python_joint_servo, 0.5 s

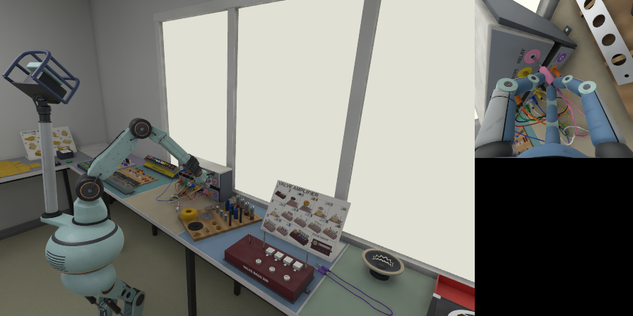R joints 41 33 100 -98 -26 -96, 543 -354 156, 66 -7 -75, -72 23 -66, 12, tips 0 -25 146, 8 3 144, -9 0 144. Torso joints 284. Base. Camera -872 -1080 857, 89 33 -31, 35 -94 2
arm.servo_j([0.707, 0.580, 1.738, -1.715, -0.450, -1.674])
arm.gripper.move(0.012)
arm.move_thumb(0.000, -0.025, 0.146)
arm.move_index(0.008, 0.003, 0.144)
arm.move_middle(-0.009, 0.000, 0.144)
torso.move(0.284)
base.move(0.000, 0.000, 0.000)

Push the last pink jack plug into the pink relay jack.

arm.servo_j([0.704, 0.598, 1.697, -1.764, -0.458, -1.625])
arm.gripper.move(0.000)
arm.move_thumb(0.000, -0.025, 0.147)
arm.move_index(-0.003, 0.001, 0.139)
arm.move_middle(0.003, -0.001, 0.138)
